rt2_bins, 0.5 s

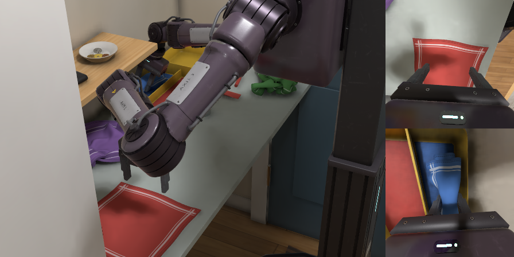R 676 -236 42, 35 13 -93, 93 0 36, 36. L 348 247 92, 0 0 -100, -100 0 0, 100. Base. Camera -323 1167 995, 42 -72 -55, -88 -48 -3

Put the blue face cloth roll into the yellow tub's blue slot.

0 125 128 116 128 128 128 176 128 128 128 128 128 128 23 128 128 128
